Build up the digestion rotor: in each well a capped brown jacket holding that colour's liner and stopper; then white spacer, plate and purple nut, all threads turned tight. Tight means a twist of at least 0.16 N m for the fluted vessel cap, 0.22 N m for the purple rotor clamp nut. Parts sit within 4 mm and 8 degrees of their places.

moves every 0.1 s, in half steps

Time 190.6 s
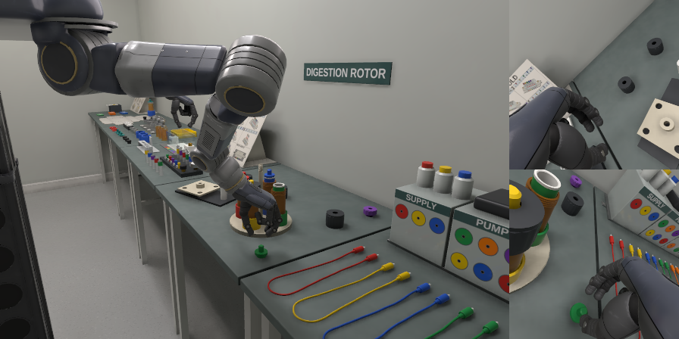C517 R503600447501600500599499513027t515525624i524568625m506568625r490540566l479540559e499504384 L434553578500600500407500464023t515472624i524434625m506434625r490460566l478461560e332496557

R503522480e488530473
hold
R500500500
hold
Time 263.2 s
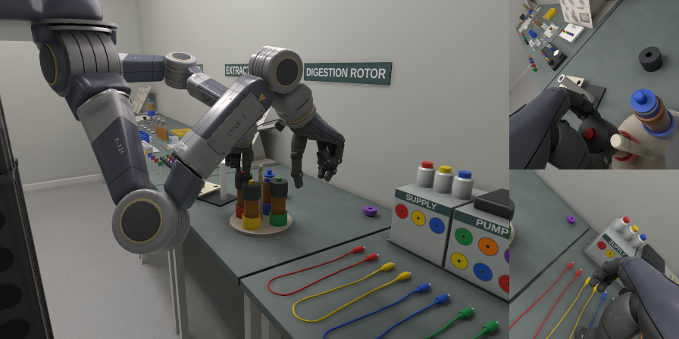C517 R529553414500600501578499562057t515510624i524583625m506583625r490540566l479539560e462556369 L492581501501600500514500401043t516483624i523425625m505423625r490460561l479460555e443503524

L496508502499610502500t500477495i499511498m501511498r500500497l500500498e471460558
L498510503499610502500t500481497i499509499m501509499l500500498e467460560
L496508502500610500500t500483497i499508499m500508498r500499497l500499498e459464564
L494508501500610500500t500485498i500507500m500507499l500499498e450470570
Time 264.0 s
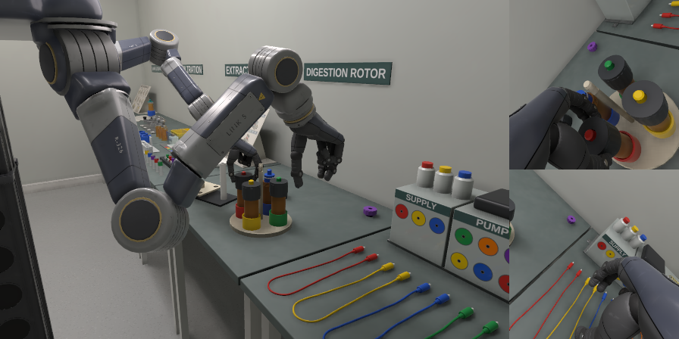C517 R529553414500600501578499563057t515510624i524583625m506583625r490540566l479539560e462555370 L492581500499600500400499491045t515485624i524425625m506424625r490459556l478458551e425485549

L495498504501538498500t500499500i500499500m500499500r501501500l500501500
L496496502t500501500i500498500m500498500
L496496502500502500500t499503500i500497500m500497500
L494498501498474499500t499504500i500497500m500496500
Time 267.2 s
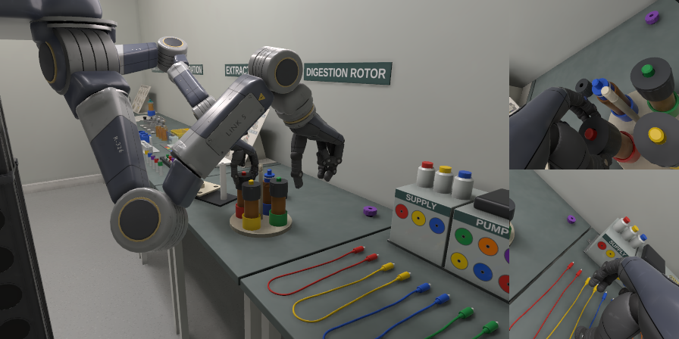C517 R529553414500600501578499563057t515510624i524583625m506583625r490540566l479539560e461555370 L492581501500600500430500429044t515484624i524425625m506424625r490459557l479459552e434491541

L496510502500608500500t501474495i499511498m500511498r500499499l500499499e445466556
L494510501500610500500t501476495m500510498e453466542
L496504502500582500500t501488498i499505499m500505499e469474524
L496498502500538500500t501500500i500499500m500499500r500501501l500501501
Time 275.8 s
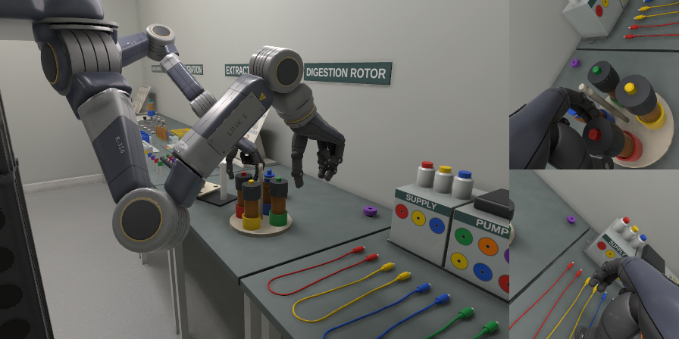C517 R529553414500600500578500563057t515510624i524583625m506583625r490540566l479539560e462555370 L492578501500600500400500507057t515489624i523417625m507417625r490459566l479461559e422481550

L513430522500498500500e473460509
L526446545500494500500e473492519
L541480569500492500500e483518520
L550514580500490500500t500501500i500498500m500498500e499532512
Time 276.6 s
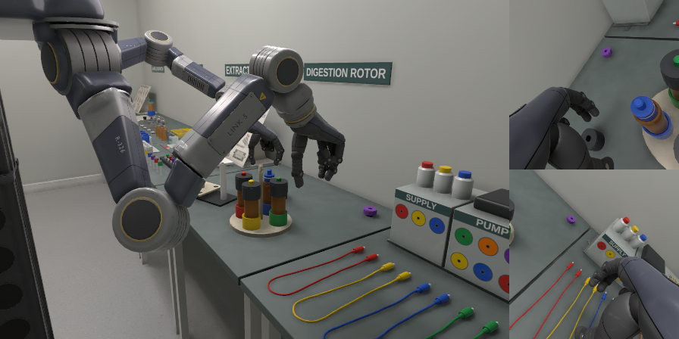C517 R529553414500600500578500563057t515510624i524583625m506583625r490540566l479539560e462555370 L509577527499600500400499496059t515490624i523416625m507416625r490459566l479461560e420488554

L542564567501492498500
L540568563501492498500
L538572559501492498500
L533566553501492498500
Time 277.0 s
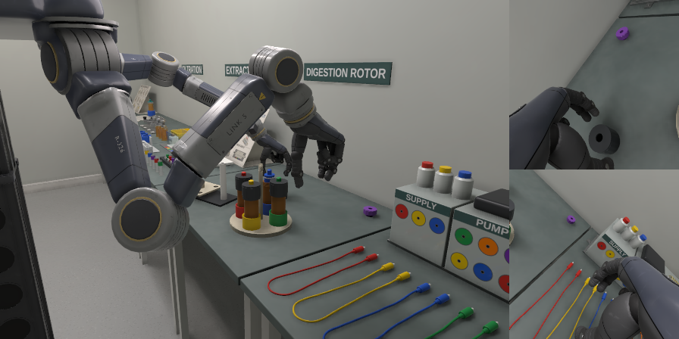C517 R529553414500600500578499563057t515510624i524583625m506583625r490540566l479539560e461555370 L519591542499600500401499490060t515491624i523416625m507416625r490459566l479461560e423505551

L524550541
L513530525501498498500
L503512510
hold
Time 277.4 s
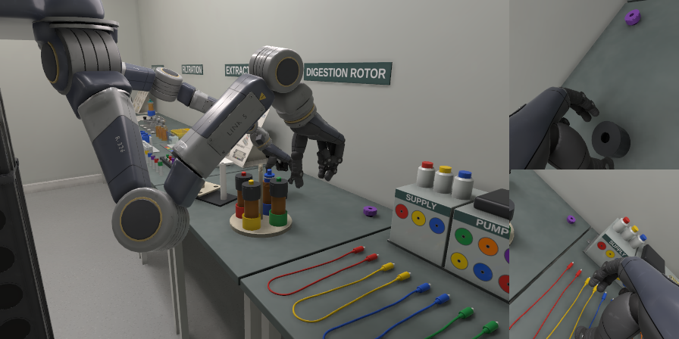C517 R529553414500600500578499563057t515510624i524583625m506583625r490540566l479539560e461555370 L523599548499600500401499487060t515491624i523416625m507416625r490459566l479461560e426515547

hold
L498498499
hold
hold
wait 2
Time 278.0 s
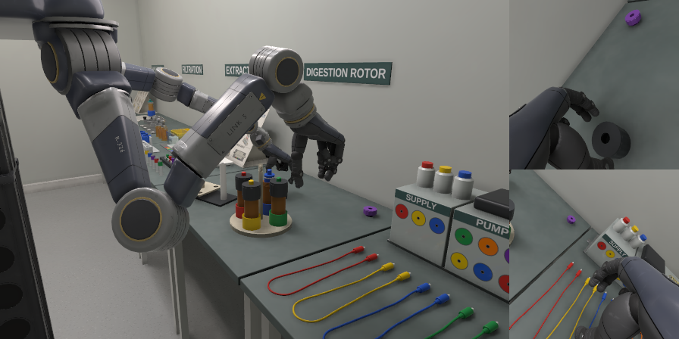C517 R529553414500600500578499563057t515510624i524583625m506583625r490540566l479539560e461555370 L523599548500600500401500487060t515491624i523416625m507416625r490459566l479461560e426515547

L495496496
hold
hold
hold
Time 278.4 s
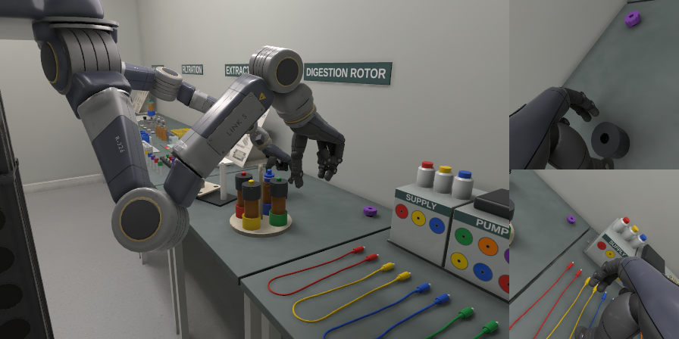C517 R529553414500600500578499563057t515510624i524583625m506583625r490540566l479539560e461555370 L523599547500600500401500487060t515491624i523416625m507416625r490459566l479461560e426514547

L497516500500498500500
L497532500t500495500i500504500m500504500
L496538499t500488500i500512500m500512500e509528482
L497532500t500497500i500505500m500505500e506524482
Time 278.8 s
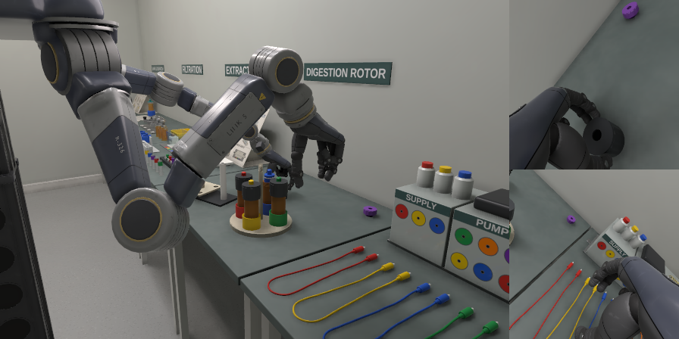C517 R529553414500600500578499563057t515510624i524583625m506583625r490540566l479539560e461555370 L522605547499600500401499487050t515486624i524420625m507420625r490459566l479461560e427518545

L497518500t500493500i500503500m500503500r500500499l500500499e504518488
Lt501482497i499505499m499505498r500500497l500500497e502510494
Lt502472494i499512498m499511497
Lm500512497r500500497l501499497
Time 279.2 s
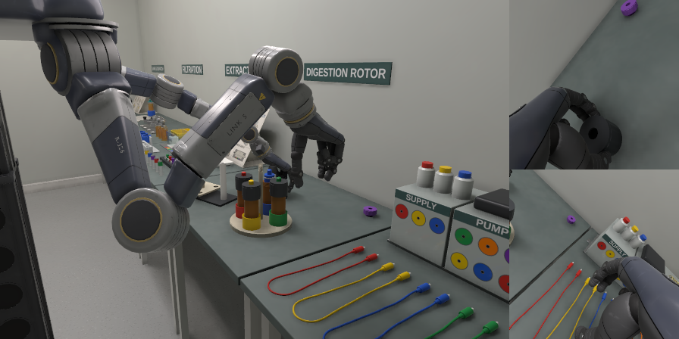C517 R529553414500600501578499563057t515510624i524583625m506583625r490540566l479539560e462555370 L523607547499600500401499487044t515482624i524422625m506422625r490460563l478461557e427520544

Lt502472493i499516497m500515496r500500497
Ll501499498
L496496499r500500497l500500498
L497474500l500500498
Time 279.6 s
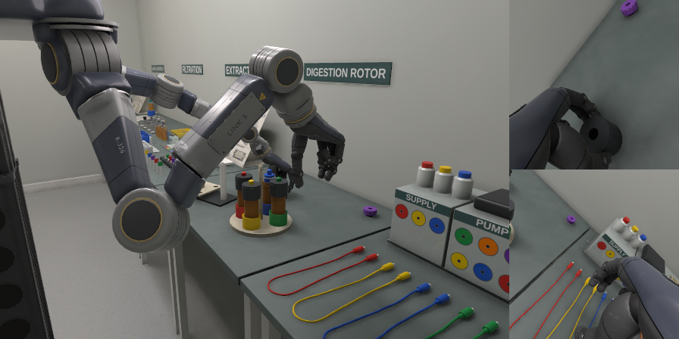C517 R529553414500600500578500563057t515510624i524583625m506583625r490540566l479539560e462555370 L522607547499600500401499487044t515482624i524423625m506423625r490460560l479460554e427520544

L497448500r500499497l500500498
L498420499e492440524
L495402496r500499498l500499498e493426525
L493396490498494499500
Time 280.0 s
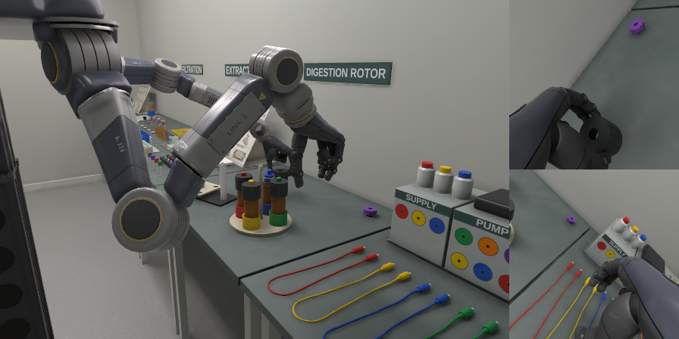C517 R529553414500600500578499563057t515510624i524583625m506583625r490540566l479539560e461555370 L522589547500600500401500486044t515482624i524423625m506423625r490459557l478459552e425508549

L492398481498490499500r500499498
L489404469500484500500e496414502
L485412454500478500500e504410488
L480424440500472500500e512414474
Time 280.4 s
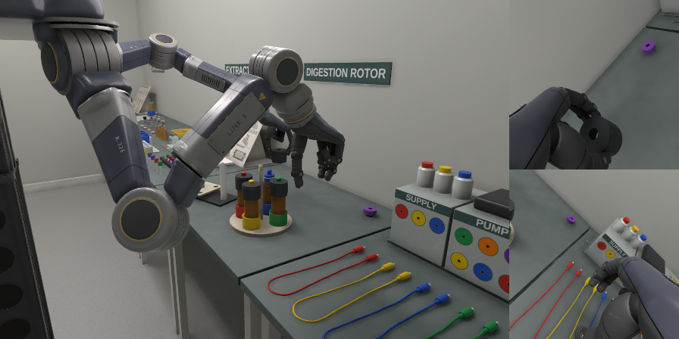C517 R529553414500600500578500563057t515510624i524583625m506583625r490540566l479539560e461555370 L520569539501600500404501472044t515482624i524423625m506423625r490458556l478459551e424488551

L478438433499468502500
L478452430499464502500e516458469
L478464430499464502500e520478470
L479474432500464500500
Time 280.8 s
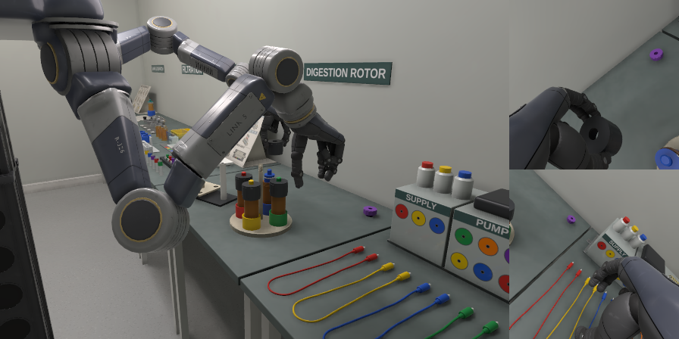C517 R529553414500600501578499563057t515510624i524583625m506583625r490540566l479539560e462555370 L516559524500600500414500449044t515482624i524423625m506423625r490458556l478459551e427477544

L479484432500466500500
L478500430500466500500
L478514433497466500500
L482530451499474502500e531514459
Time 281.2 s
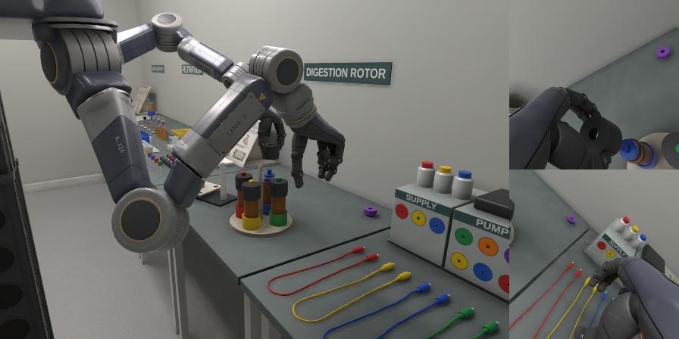C517 R529553414500600501578499563057t515510624i524583625m506583625r490540566l479539560e462555370 L512560511500600500428500431044t515482624i524423625m506423625r490458556l478459551e434476535

L487536470500484500500
L492524487
hold
hold
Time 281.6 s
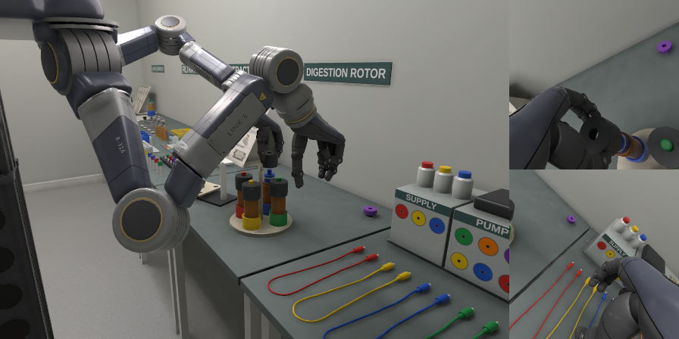C517 R529553414500600500578500563057t515510624i524583625m506583625r490540566l479539560e462555370 L511565507500600500433500426044t515482624i524423625m506423625r490458556l478459551e437478531

Lt503471492i498515497r500499500
hold
hold
L499498502
hold
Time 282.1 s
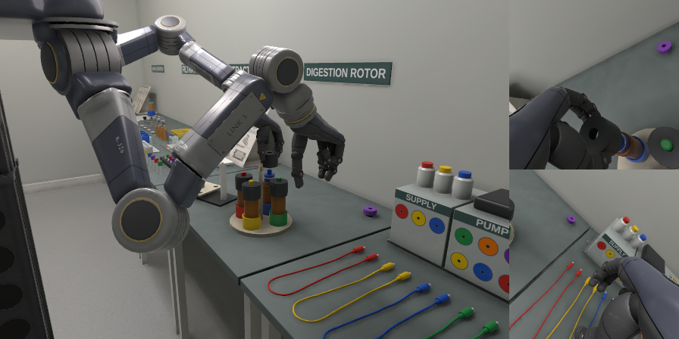C517 R529553414500600501578499563057t515510624i524583625m506583625r490540566l479539560e462555370 L511565507500600500433500426044t515482624i524423625m506423625r490457556l478459551e437478531

hold
hold
L497508500
L497516500
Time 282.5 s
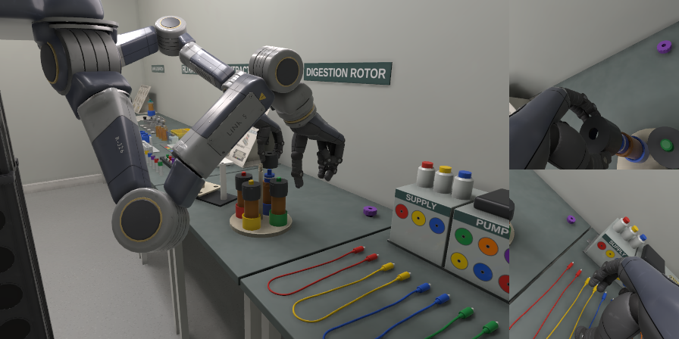C517 R529553414500600501578499563057t515510624i524583625m506583625r490540566l479539560e462555370 L511566507500600500433500426044t515482624i524423625m506423625r490457556l478459551e437478531

L497526500
L497532500
L497532500
L497532500e506538505
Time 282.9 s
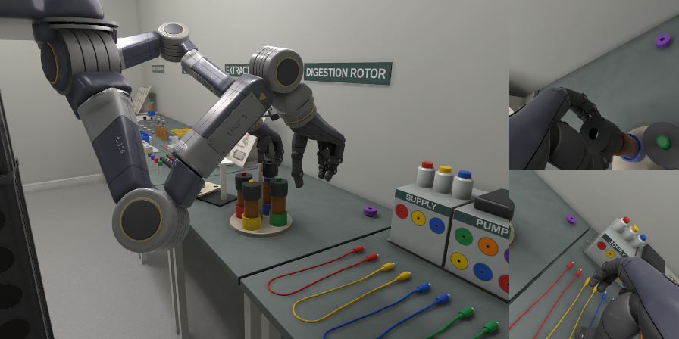C517 R529553414500600501578499563057t515510624i524583625m506583625r490540566l479539560e462555370 L511572507500600500433500426044t515482624i524423625m506423625r490457556l478459551e439483530

L497530500
L496528502
L497522500
L497516500
